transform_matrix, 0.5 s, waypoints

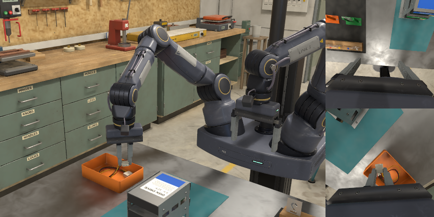R 569 -229 87, 0 -1 -100, 76 -65 0, 20. L 425 136 209, 0 0 -100, 0 -100 0, 110. Base. Camera 1347 507 645, -75 -57 -33, -61 80 1
right matrix: 0.646 0.764 -0.002 0.569 0.764 -0.646 -0.007 -0.229 -0.006 0.003 -1.000 0.087; gripper: 0.020
left matrix: 1.000 0.000 -0.002 0.425 0.000 -1.000 0.000 0.136 -0.002 0.000 -1.000 0.209; gripper: 0.110
base: 0.000 0.000 0.000

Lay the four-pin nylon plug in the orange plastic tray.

right matrix: 0.434 0.901 0.005 0.570 0.901 -0.434 -0.008 -0.228 -0.005 0.008 -1.000 0.071; gripper: 0.000
